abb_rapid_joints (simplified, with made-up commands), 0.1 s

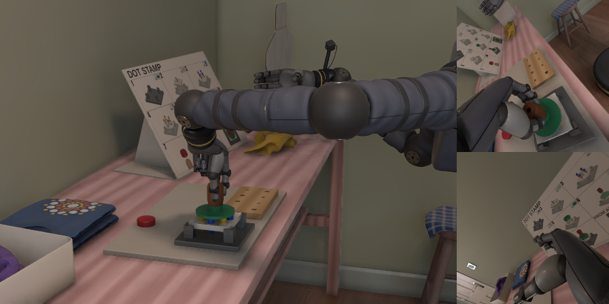R joints 25 25 10 100 -93 60 -132, 596 -227 261, 14 99 6, 99 -14 -3, 96, tips 15 -12 123, 21 106 124, 4 106 125, -13 107 122, -28 104 102. L joints 100 66 -107 86 129 -66 -70, 521 329 111, 0 0 -100, -18 98 0, 24, tips 19 -26 124, 26 -64 125, 6 -67 126, -10 -43 56, -22 -42 51. Torso joints 682. Base. Camera -49 1543 562, 39 -88 -26, -91 -41 0
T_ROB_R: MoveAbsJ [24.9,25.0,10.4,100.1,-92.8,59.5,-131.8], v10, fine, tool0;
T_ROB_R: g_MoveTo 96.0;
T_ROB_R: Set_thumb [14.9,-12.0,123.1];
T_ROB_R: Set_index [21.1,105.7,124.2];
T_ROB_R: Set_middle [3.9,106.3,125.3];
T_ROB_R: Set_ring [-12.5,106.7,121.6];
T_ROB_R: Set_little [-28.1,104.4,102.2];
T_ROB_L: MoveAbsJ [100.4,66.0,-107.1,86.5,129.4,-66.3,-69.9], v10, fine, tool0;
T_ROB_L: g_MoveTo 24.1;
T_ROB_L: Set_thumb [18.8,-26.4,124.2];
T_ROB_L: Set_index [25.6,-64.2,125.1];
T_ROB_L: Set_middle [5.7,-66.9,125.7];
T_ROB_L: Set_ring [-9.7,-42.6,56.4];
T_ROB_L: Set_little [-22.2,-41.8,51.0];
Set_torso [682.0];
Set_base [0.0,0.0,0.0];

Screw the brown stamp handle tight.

T_ROB_R: MoveAbsJ [24.9,25.0,10.3,100.1,-92.8,59.5,-131.7], v10, fine, tool0;
T_ROB_L: MoveAbsJ [100.2,65.8,-107.1,86.1,129.6,-66.6,-70.5], v20, fine, tool0;
T_ROB_L: g_MoveTo 25.5;
T_ROB_L: Set_thumb [18.8,-24.4,124.2];
T_ROB_L: Set_index [25.6,-65.2,125.1];
T_ROB_L: Set_middle [5.7,-67.9,125.7];
T_ROB_L: Set_ring [-9.9,-43.0,56.7];
T_ROB_L: Set_little [-21.9,-41.9,50.9];
Set_base [0.1,0.0,0.0];
